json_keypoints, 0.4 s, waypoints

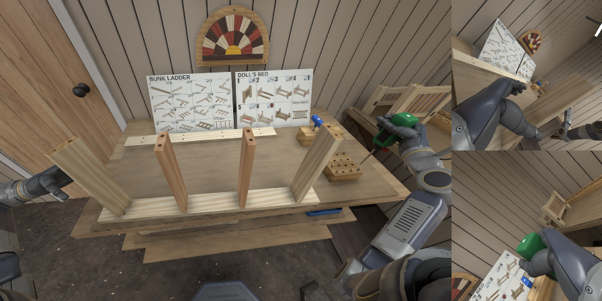R 520 -540 1097, 93 38 2, 38 -92 7, 0, tips 16 34 124, 21 48 115, 5 38 112, -10 44 114, -27 58 107. L 417 387 1006, -32 -95 0, -95 32 -5, 96, tips 15 10 123, 21 -104 125, 4 -103 125, -12 -104 122, -28 -103 103. Base. Head -4 45. Camera 114 -6 1394, 70 -5 -71, -7 -100 0
{"right": {"points": [409.4, -585.1, 1093.9, 516.7, -530.5, 1095.9, 524.2, -548.9, 1097.2], "thumb": [16.5, 33.8, 123.9], "index": [20.9, 48.2, 115.0], "middle": [5.0, 38.4, 111.9], "ring": [-9.9, 43.6, 113.7], "little": [-26.9, 58.3, 106.6]}, "left": {"points": [454.9, 501.1, 1005.2, 361.8, 405.8, 1002.5, 471.6, 368.9, 1008.7], "thumb": [14.6, 9.7, 123.4], "index": [20.7, -103.6, 124.8], "middle": [3.9, -103.1, 125.1], "ring": [-12.3, -103.7, 122.0], "little": [-28.3, -102.7, 103.2]}, "base": [0.0, 0.0, 0.000], "head": [-0.070, 0.784]}

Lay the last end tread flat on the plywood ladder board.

{"right": {"points": [409.3, -585.7, 1081.4, 516.4, -530.8, 1078.9, 524.0, -549.2, 1080.8], "thumb": [14.9, 54.4, 118.3], "index": [19.6, 35.3, 107.8], "middle": [5.0, 36.6, 110.6], "ring": [-9.5, 36.1, 109.0], "little": [-22.9, 48.3, 103.3]}, "left": {"points": [454.9, 501.5, 1005.2, 361.8, 406.2, 1002.4, 471.6, 369.3, 1008.7], "thumb": [15.0, 10.2, 123.8], "index": [20.8, -103.6, 124.8], "middle": [3.9, -103.1, 124.9], "ring": [-12.2, -103.7, 122.1], "little": [-28.3, -102.8, 103.3]}}
